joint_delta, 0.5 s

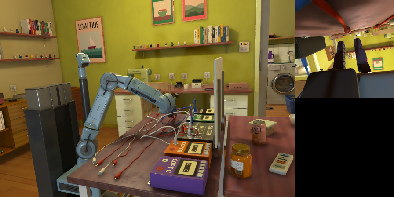R joints -28 20 -17 101 47 77 49, 516 283 37, 2 82 -58, -100 3 1, 17. Torso joints 174. Base. Camera 853 -972 392, -37 91 -19, 93 36 -7

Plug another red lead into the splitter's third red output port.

R491520509514533471479483 B500500500
